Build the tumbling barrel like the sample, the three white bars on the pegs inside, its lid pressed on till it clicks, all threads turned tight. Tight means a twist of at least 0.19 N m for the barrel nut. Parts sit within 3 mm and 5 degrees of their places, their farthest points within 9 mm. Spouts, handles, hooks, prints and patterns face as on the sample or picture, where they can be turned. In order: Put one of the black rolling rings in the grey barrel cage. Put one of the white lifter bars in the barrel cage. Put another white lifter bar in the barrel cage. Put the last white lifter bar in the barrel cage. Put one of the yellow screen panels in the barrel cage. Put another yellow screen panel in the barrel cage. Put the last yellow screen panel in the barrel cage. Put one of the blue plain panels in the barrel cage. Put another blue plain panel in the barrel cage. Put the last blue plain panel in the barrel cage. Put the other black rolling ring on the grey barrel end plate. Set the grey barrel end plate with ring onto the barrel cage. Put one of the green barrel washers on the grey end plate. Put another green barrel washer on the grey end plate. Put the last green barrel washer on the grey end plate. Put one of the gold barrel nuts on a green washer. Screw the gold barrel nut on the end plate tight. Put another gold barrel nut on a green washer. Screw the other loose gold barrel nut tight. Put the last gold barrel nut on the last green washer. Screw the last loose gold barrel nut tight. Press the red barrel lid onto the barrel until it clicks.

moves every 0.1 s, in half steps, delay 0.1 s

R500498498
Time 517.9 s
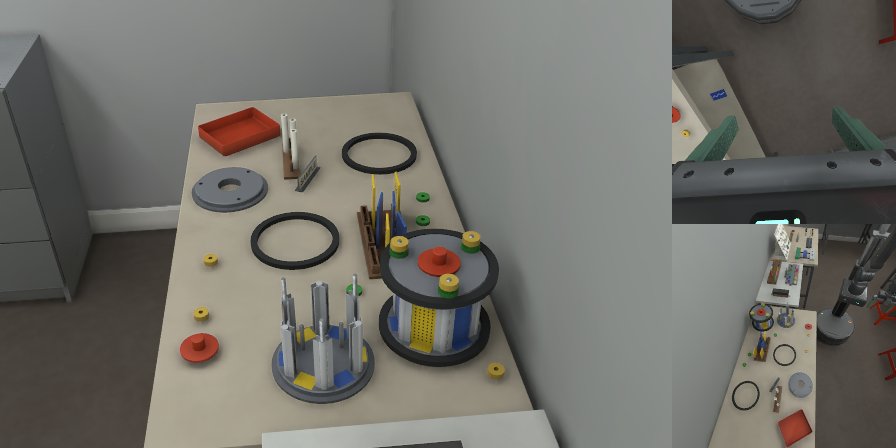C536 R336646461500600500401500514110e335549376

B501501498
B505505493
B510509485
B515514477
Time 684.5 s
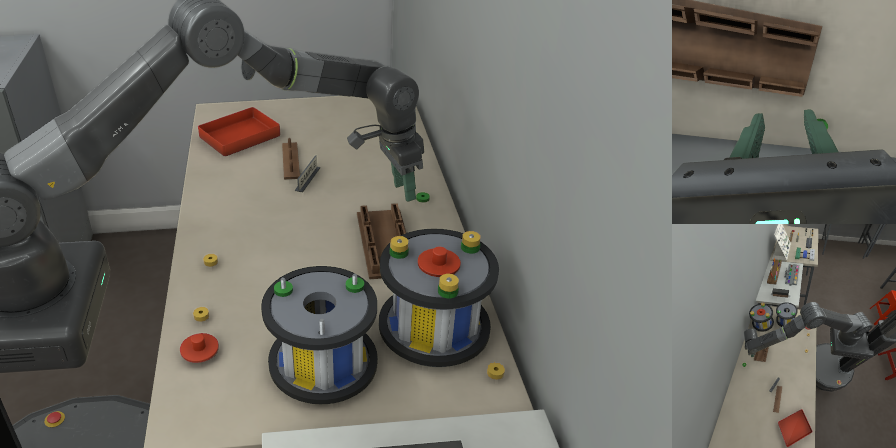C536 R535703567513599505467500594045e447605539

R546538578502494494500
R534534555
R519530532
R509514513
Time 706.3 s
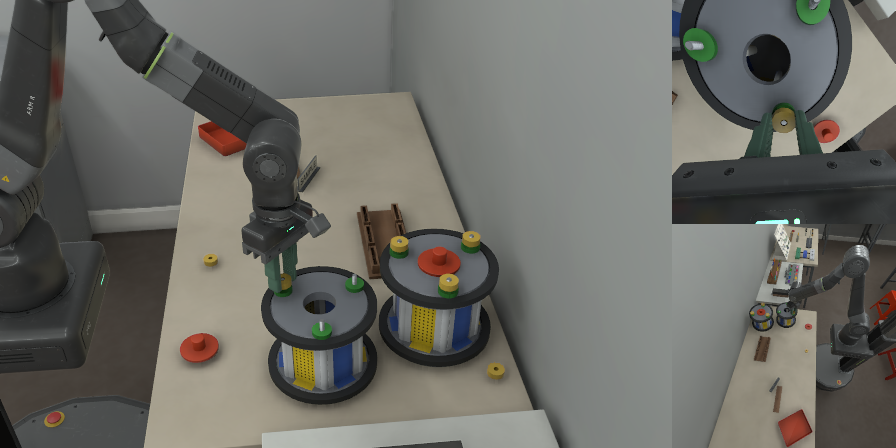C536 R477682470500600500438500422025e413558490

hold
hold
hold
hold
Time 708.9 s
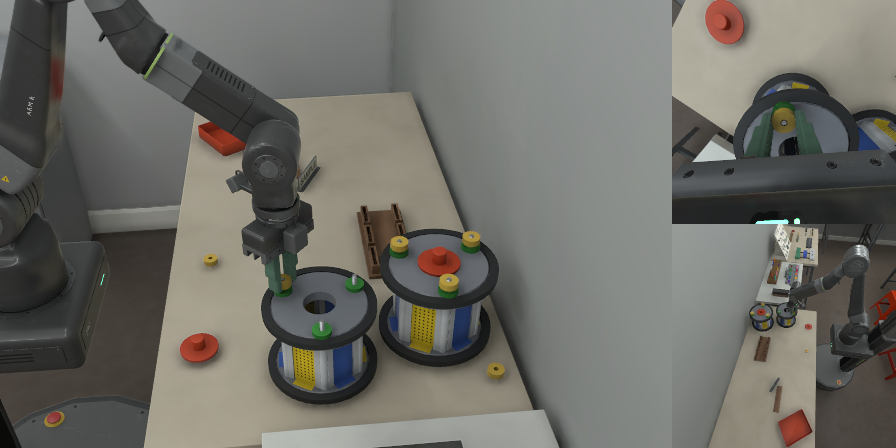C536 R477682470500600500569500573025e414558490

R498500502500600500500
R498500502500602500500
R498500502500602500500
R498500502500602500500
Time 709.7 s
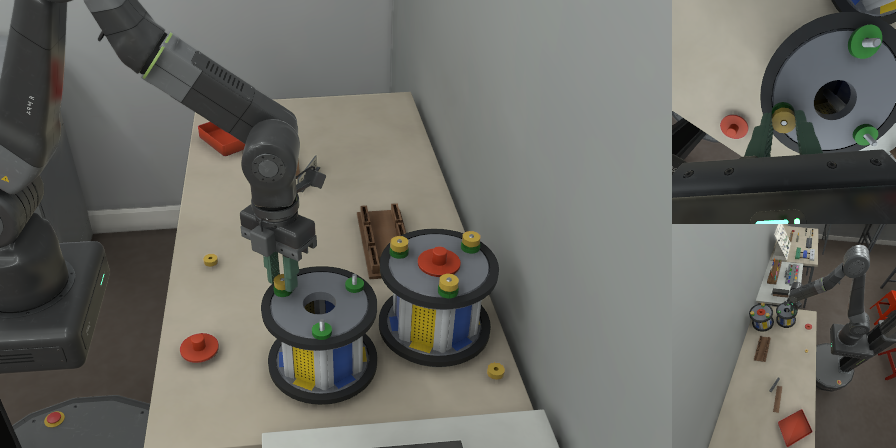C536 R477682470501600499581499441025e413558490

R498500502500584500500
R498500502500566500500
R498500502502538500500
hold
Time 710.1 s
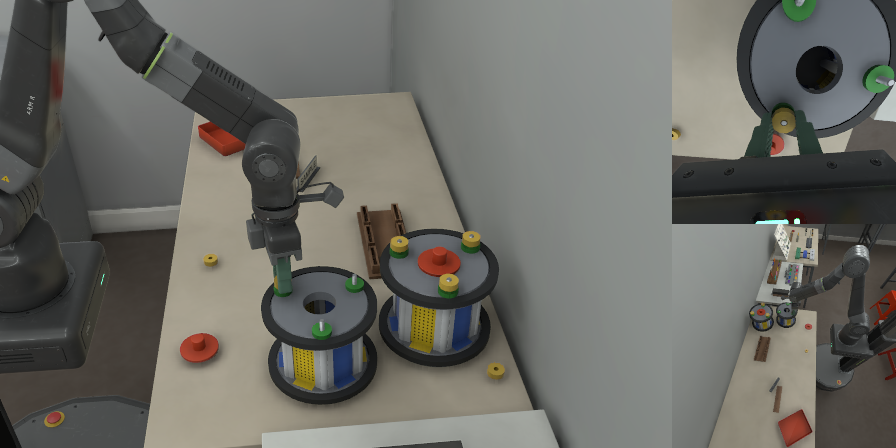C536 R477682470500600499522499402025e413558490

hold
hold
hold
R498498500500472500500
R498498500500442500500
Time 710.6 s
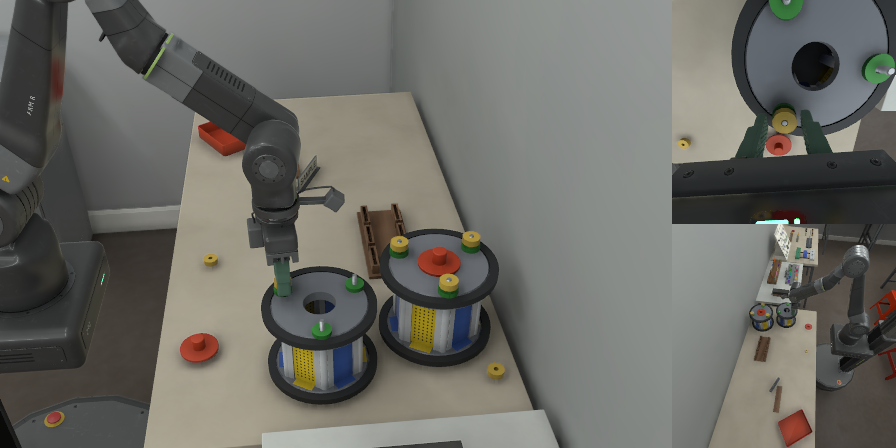C536 R477682471500600500516500401038e414559490

R498498500500418500500
R498498500500402500500
R498498500500396500500
R498498500500394500500
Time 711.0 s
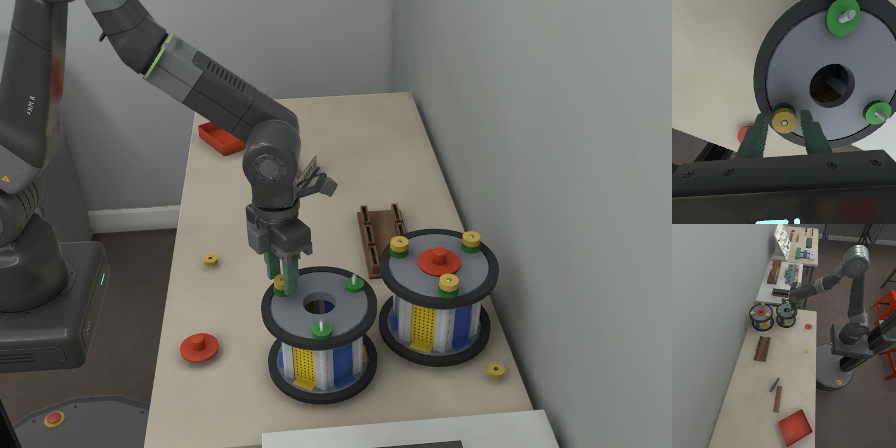C536 R477682470500600500568500426038e414559490

R498500500500392498500
R500500502500392498500
R498498502500392500500
R498498500500394500500
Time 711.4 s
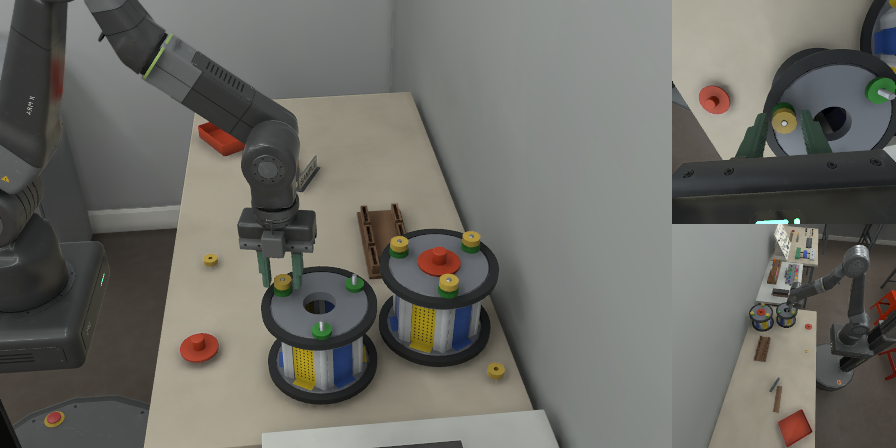C536 R477682470501600500600499498038e413558490

R498498500500394500500
R498498500500392500500
R498500502500392500500
R498500500500394500500
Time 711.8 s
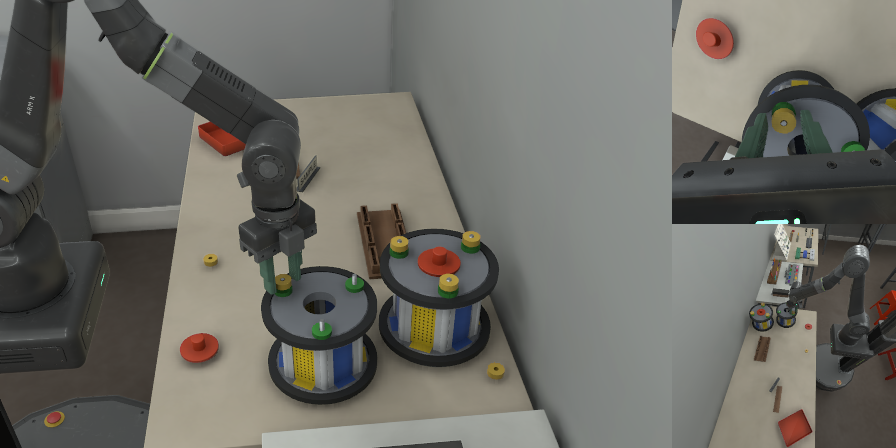C536 R477682470500600501570499571038e413558490

R498498500500394500500
R498498500500392500500
R498498502500392500500
R498500502500392500500
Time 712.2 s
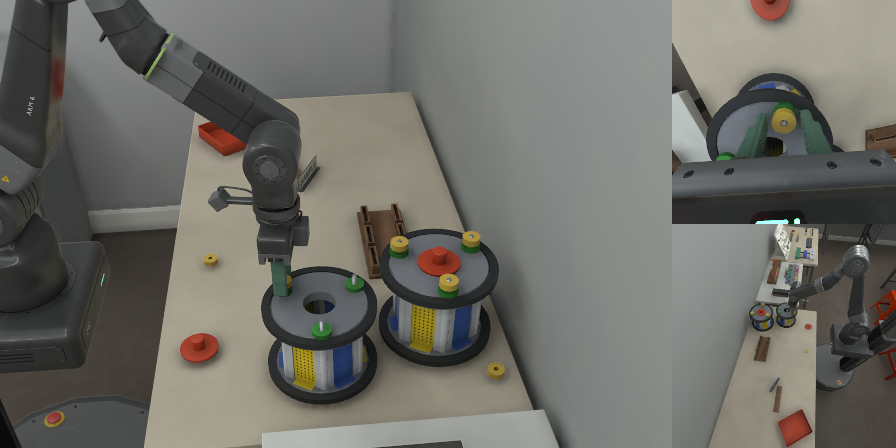C536 R477682470500600501497499600038e414559490

R498500500500392498500
R498498500500394498500
R498498500498394500500
R498498500498392500500
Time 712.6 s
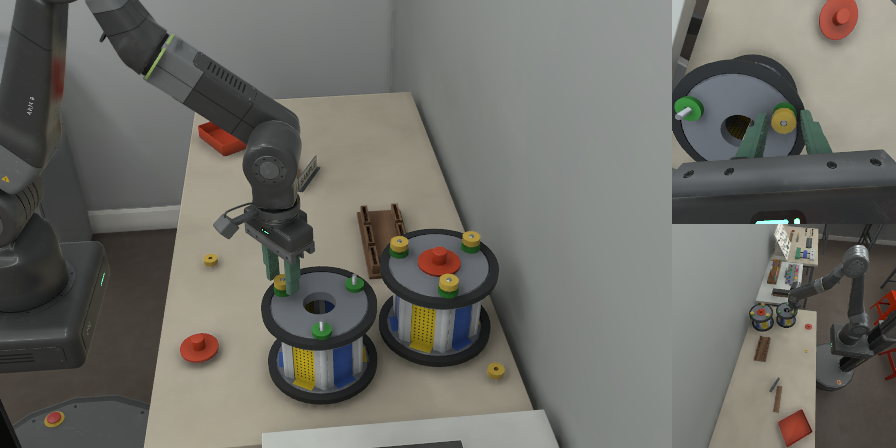C536 R477682470500600501425499567038e414559490

R498498500500392500500
R498498500500394500500
R498500500500394500500
R498500502500392500500
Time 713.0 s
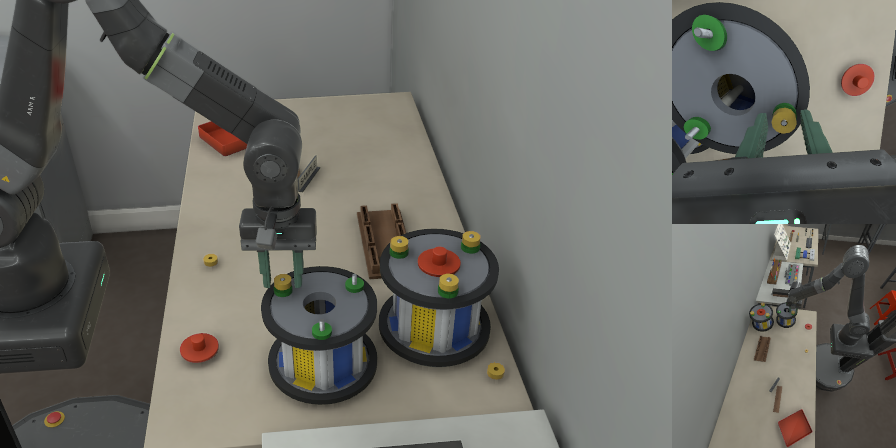C536 R477682470499600500400499492038e414559490

R498498500500392500500
R498498500500396500462
R498498500500412500500
R498498500500432500500
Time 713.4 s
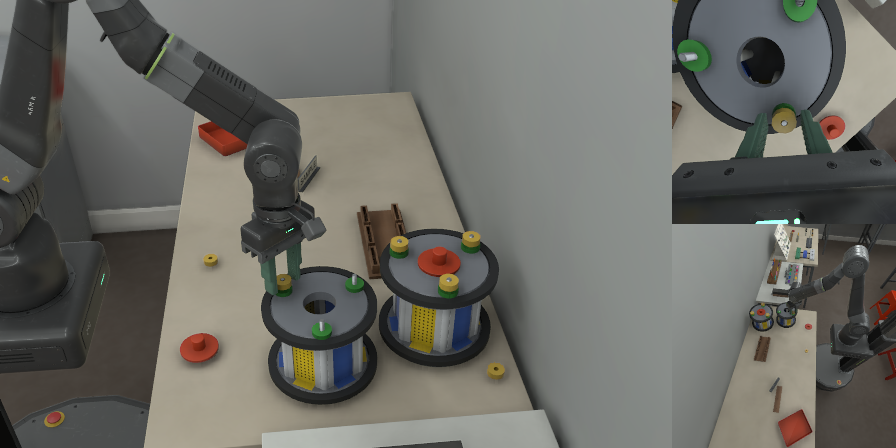C536 R477682470499600499437499422038e414559490

R498498500500462500500
hold
R498500502500498498500
hold
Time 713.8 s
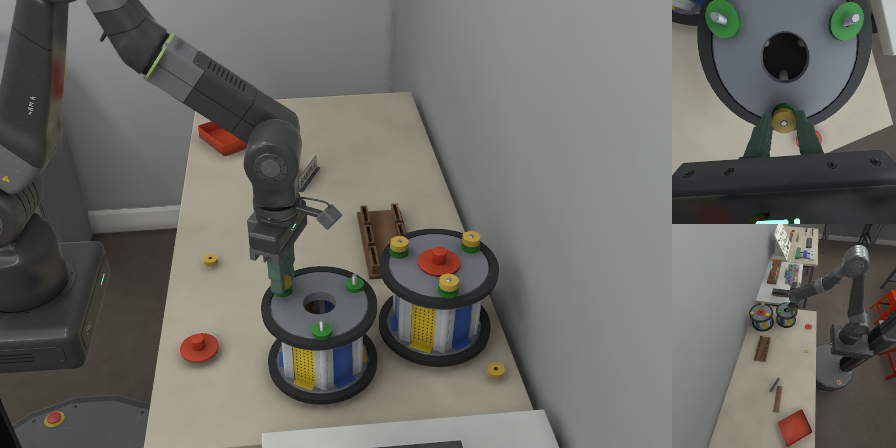C536 R477682470499600499465499406026e414559490

hold
hold
R498500500502528500508
R498500500502558500500
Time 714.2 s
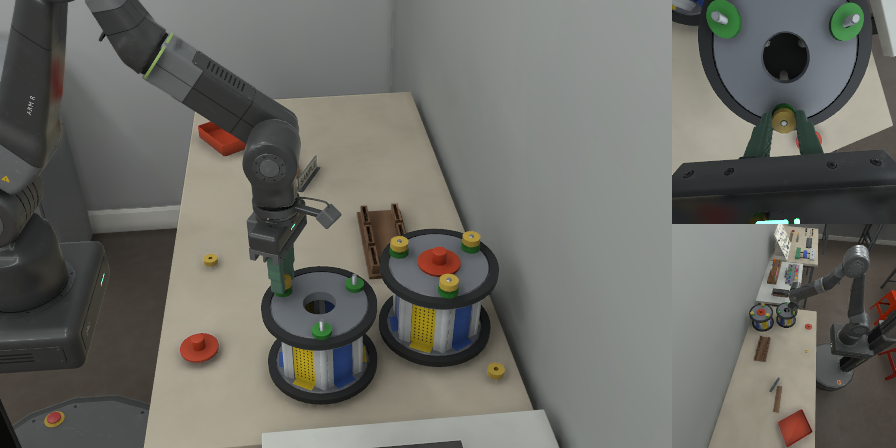C536 R477682470500600499463499407026e414558490

R498500500500582500500
R498500502500598500500
R498500502502604500500
R498500502502606500500
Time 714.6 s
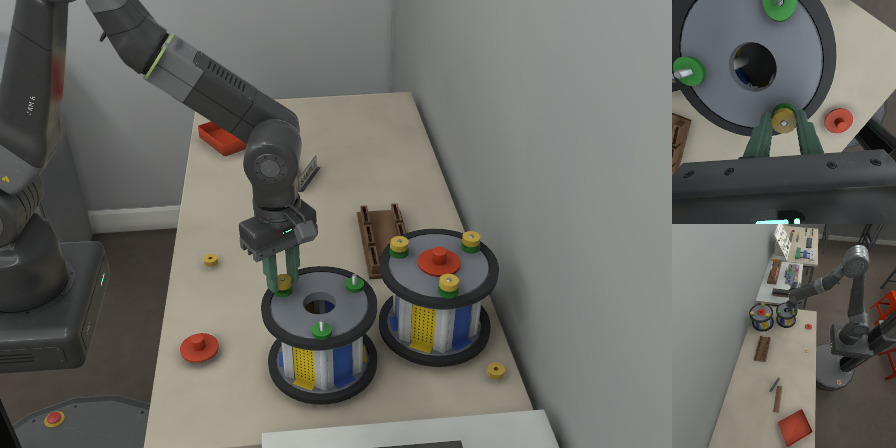C536 R477682470500600499414499449026e414559490

R498500502500608500500
R498500502500608500500
R498500502500606500500
R498500502500606500500
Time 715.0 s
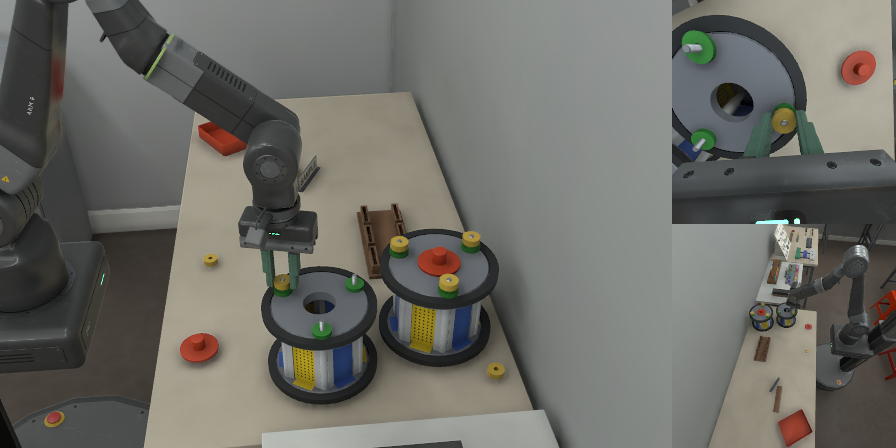C536 R477682470500600500404499527026e414559490

R498500502500608500500
R498500502500608500500
R498500502500606500500
R498500502500606500500
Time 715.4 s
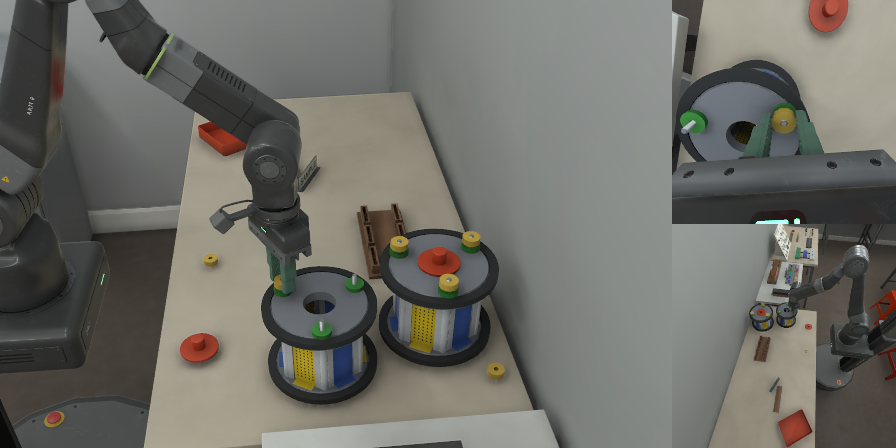C536 R477682470500600500453500588026e414559490

R498500502500608500500
R498500502500608500500
R498500500500606500500
R498500500500606500500
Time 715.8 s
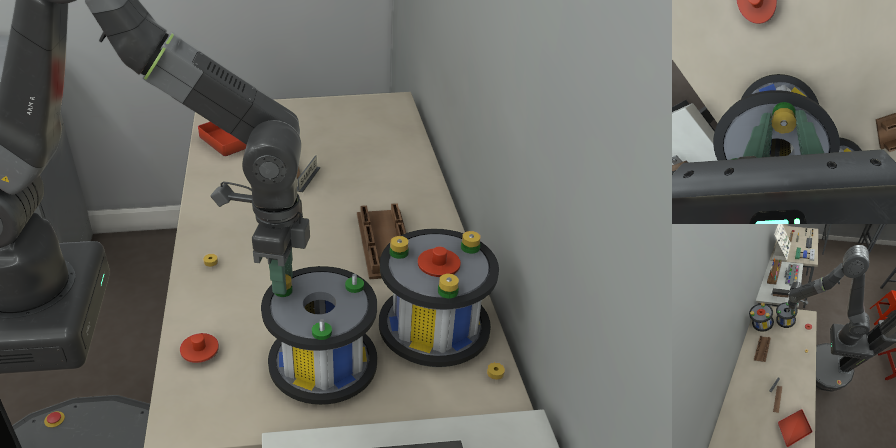C536 R477682470500600500532500595026e414559490

R498500500500608500500
R498500502500608500500
R498500502500606500500
R498500502500606500500
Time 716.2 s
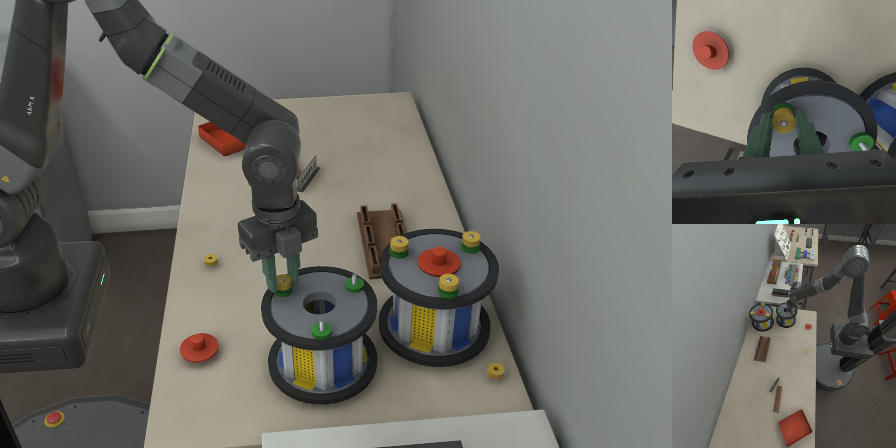C536 R477682470500600500586500551026e414559490

R498500500500608500500
R498500500500608500500
R498500500500608500500
R498500500500608500500
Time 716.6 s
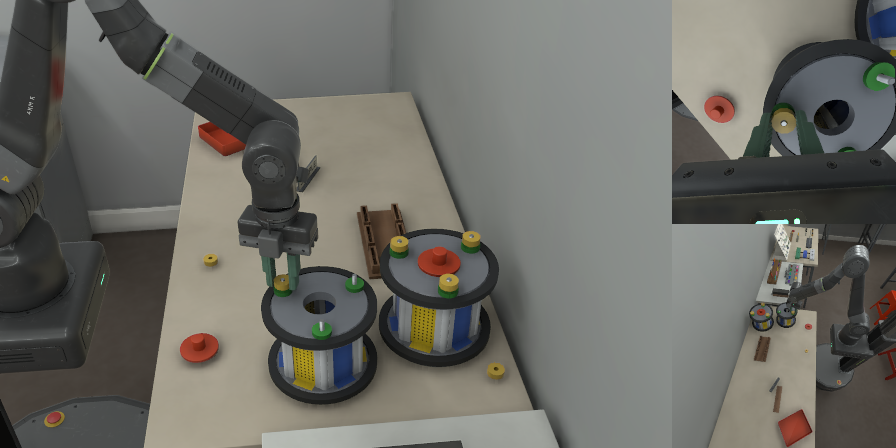C536 R477682470500600500593500464026e414559490

R498500500500606500500
R498500500500604500511
R498500500500590500500
R498500500500568500500
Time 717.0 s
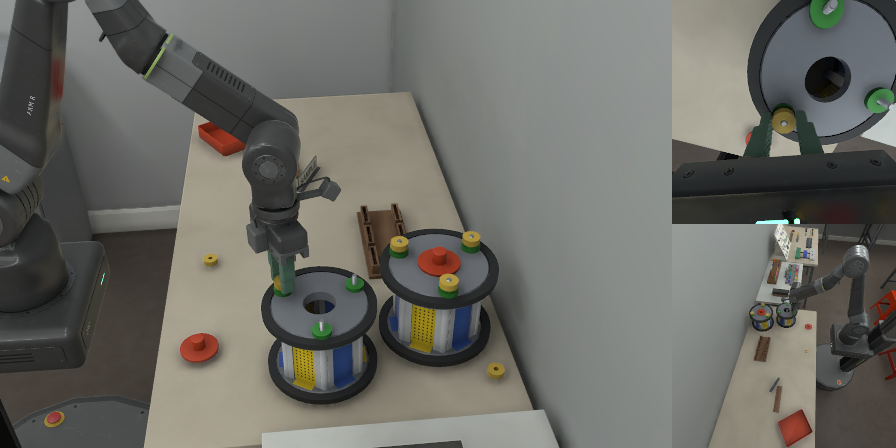C536 R477682470500600500540500408026e414559490

R498500500500538500500
hold
R498498502500502500500
hold
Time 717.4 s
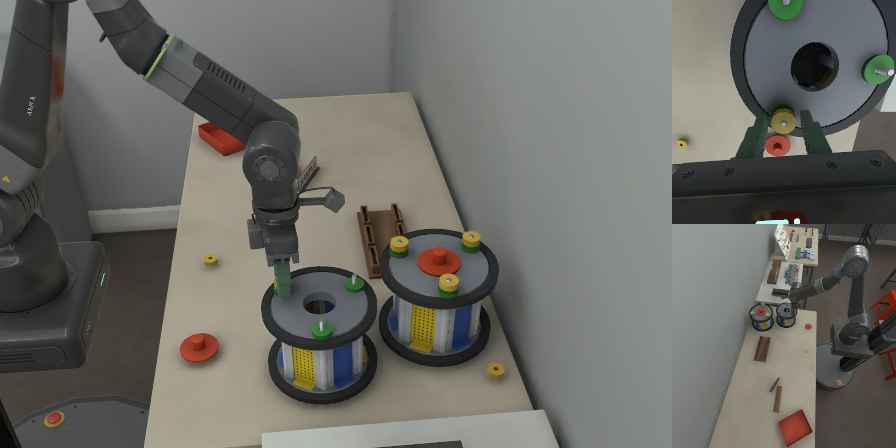C536 R477683470500600500517500401037e414559490

hold
hold
R498498500500472500500
R498498500500442500500
R498498500500418500500
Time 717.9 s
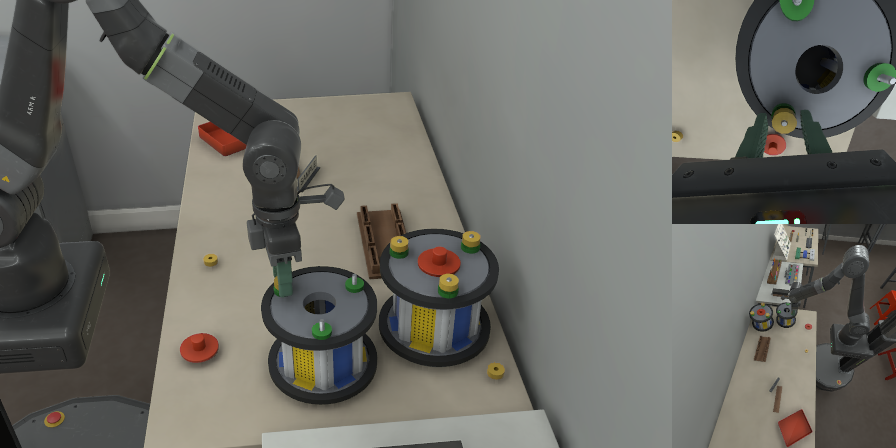C536 R477682470500600500531500405037e414559490

R498498500500402500500
R498500500500396500500
R498500500500394500500
R498498502500392500500
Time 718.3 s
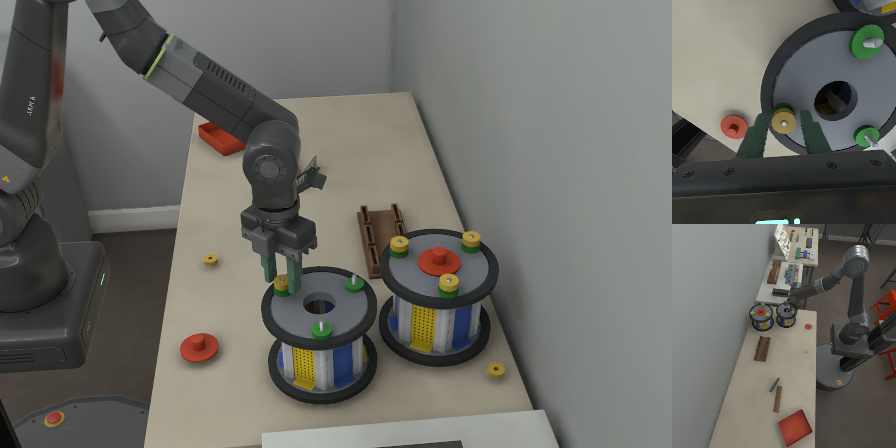C536 R477683470500600500586500450037e414559490

R498498502500392500500
R498498500500392500500
R498500500500394500500
R498500500500394500500
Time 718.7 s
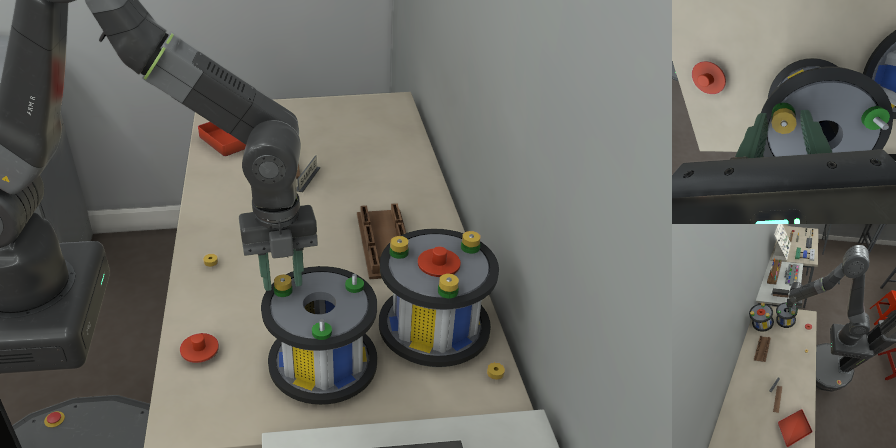C536 R477682470500600500596500529037e414559490

R498498500500392500500
R498498500500392500500
R498498502500394500500
R498498502500394500500
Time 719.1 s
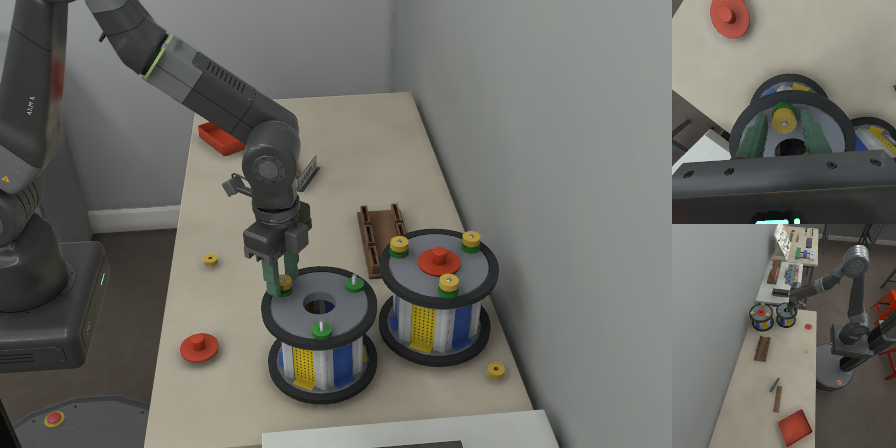C536 R477682470500600500545500589037e414559490

R498498500500392500500
R498500500500392500500
R498500500500392500500
R498498500500392500500
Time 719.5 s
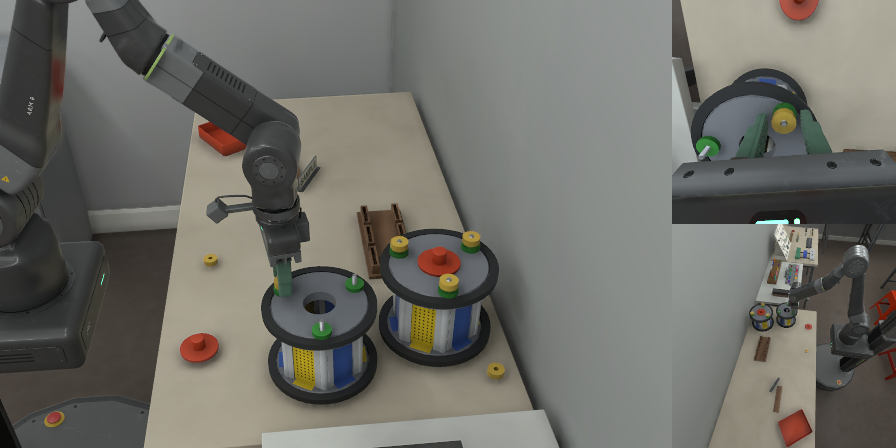C536 R477682470500600500476500597037e414559490

R498498500500394500500
R498498502500394500500
R498500502500392500500
R498500500500392498500
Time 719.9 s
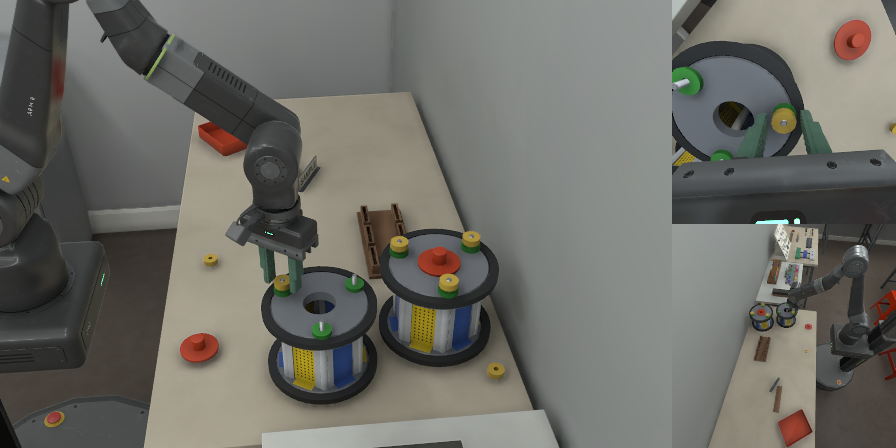C536 R477682471499600500409499541037e414559490

R498498500500394498500
R498498500500394500500
R498498500498392500500
R498498500500392500500
